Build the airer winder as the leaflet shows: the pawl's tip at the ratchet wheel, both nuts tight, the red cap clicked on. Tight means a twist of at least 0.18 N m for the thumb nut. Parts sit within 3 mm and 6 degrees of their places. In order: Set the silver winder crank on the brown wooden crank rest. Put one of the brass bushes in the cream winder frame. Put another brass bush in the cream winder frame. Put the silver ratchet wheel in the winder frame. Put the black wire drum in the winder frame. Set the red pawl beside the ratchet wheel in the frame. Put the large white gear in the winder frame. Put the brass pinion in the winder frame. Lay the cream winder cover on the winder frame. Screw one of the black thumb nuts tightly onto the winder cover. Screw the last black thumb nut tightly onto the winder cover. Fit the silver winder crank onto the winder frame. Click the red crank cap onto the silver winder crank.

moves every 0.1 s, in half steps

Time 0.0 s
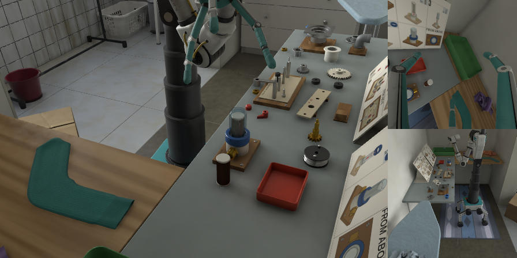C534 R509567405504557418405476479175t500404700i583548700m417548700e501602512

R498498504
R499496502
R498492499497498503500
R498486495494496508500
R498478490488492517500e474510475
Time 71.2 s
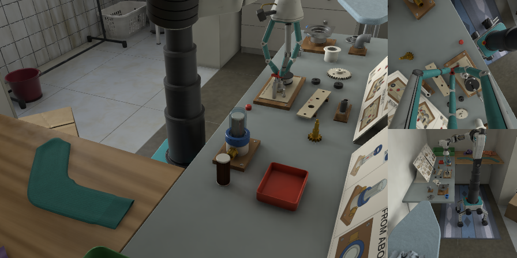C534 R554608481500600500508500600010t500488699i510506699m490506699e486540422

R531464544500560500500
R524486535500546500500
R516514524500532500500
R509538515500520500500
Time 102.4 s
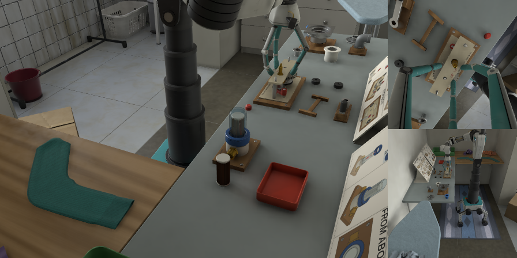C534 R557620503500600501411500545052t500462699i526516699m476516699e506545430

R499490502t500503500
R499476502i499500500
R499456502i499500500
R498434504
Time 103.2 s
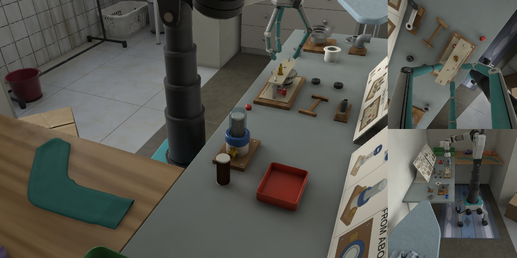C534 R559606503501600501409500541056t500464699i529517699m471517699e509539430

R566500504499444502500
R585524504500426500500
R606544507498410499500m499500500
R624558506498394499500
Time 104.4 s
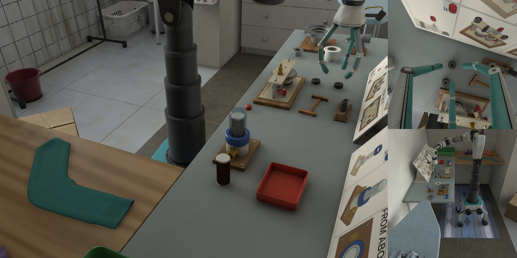C534 R604624504499600500437499422058t500464699i531518700m470518699e534540450

hold
hold
hold
hold
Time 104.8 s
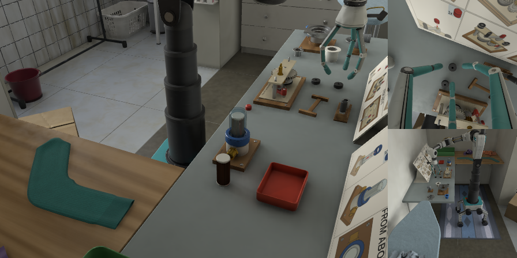C534 R605624504500600500440500420058t500464699i531518700m470518699e535540451

R497498503501488498500t500505500i495497500m504498501
R497498503501476498500
R497498503500466500500t500505500i495497500m504498500
R499498502500460500500t500505500i496497500m505497500
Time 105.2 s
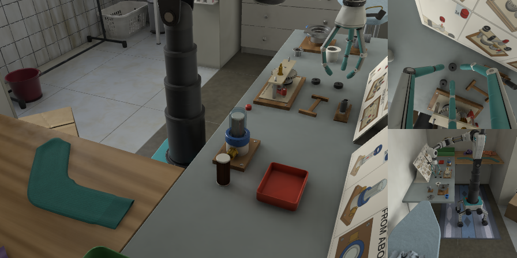C534 R605624504500600500450500413047t500470699i526515700m474515700e534540450

R499498502500456500500t500505499i494496498m507496498
R499498502500456500500t500516496i480489494m520488494
R497498503500456500500t500503499i496498499m504498499
R498500504500458500500t500496501i505503502m495503502
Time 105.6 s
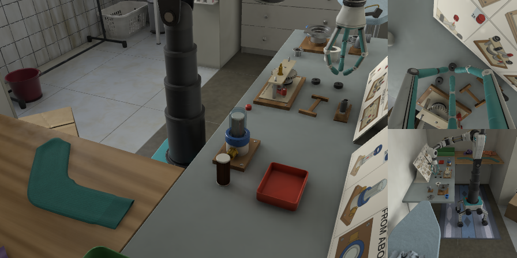C534 R605624504500600500473500404023t500479697i514508697m486508697e534539450

R498512504500464500500t500492503
R499528502500474500500
R499542502
R499548502
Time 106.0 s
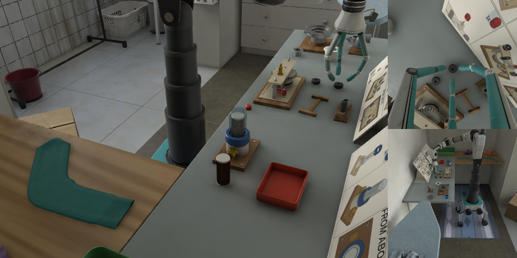C534 R605629504500600500487500401039t500474700i522513699m478513699e535540451

R499544502
R498536504
hold
hold
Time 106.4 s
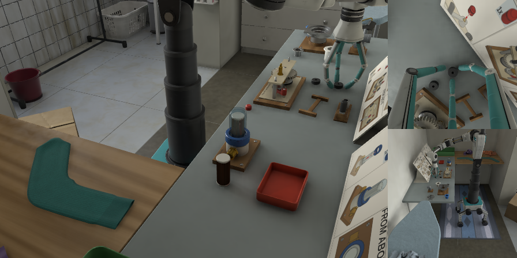C534 R605634504500600500487500401039t500474700i522513699m478513699e534543452

R499502502
hold
hold
hold
Rt500506500i496498500m504498500
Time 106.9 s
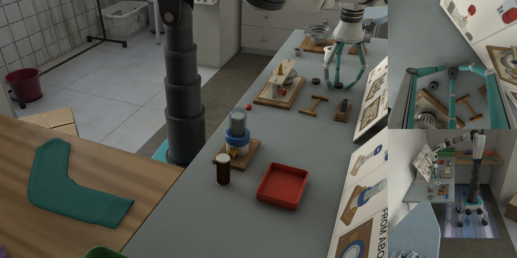C534 R605635504500600500487500401039t500474700i522513699m478513699e534544452

hold
Rt500506500i496498500m504498500
Rt500506500i496498500m504497500
Rt500506500i496498500
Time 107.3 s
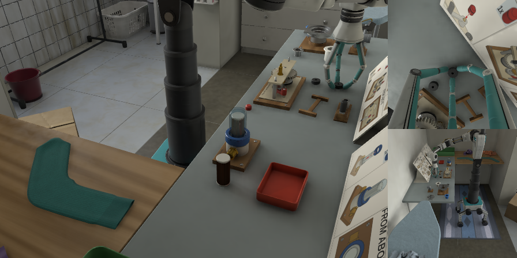C534 R605635504500600500487500401025t500483700i517510699m483510699e534544452

Rt500506499i496498500m504498500
Rt500503499i497498499m503498499
Rt500508497i491494496m510494496
Rt500512495i484490493m516490493
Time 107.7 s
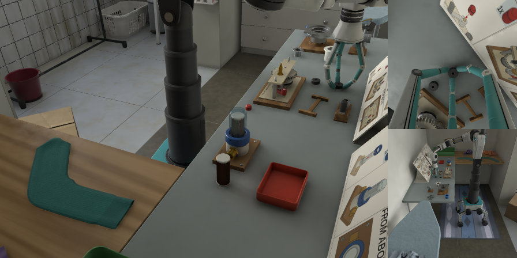C534 R605635504500600500487500401022t500485699i516510699m484509699e534544452

Rt500514495i483489493m518490493
R498492504500498500500
R497486503i483490494
R493472501500494500500t500512496
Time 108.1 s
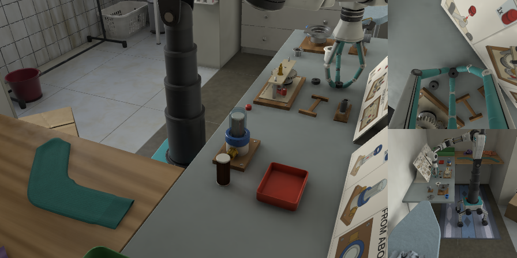C534 R605634504500600500488500401021t500486699i516509699m484509699e534543452

R486460496500486500500
R475452493500472500500
R460452487500456500500
R444456482500438500500
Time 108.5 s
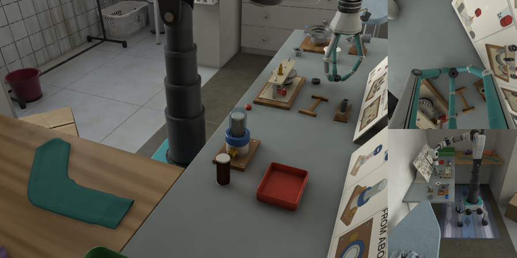C534 R600627502500600500505500400021t500486699i516509699m484509699e532540448

R430460476500422500500
R416458472500408500500
R402456469498394499500
R392452466497384501500
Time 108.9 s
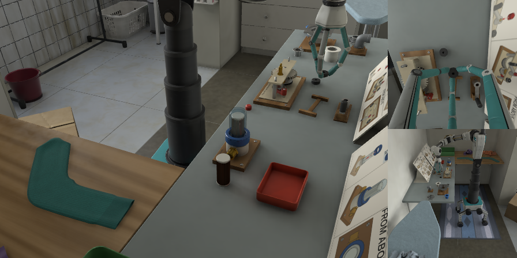C534 R587620498501600500554500416021t500486699i516509699m484509699e524535438

R390450463497376501500
R387450464499374502500m518492493e417452436
R390452463499376502500
R396454468499384502500
